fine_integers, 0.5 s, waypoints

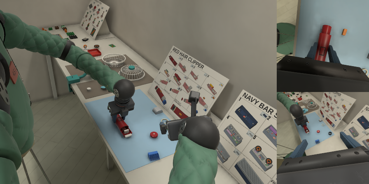R 577 -247 300, 38 76 -52, 92 -35 15, 110. L 529 157 35, -1 30 -95, 100 4 0, 36. Camera 189 -717 785, 38 75 -54, 90 -43 3
57699,-24717,30003,-19279,-14527,-12113,11000,52933,15739,3516,-20172,-20914,-3039,3606

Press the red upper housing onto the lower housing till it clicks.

57805,-24752,30025,-19299,-14533,-12101,11000,53024,15746,3511,-20209,-20961,-2982,4806
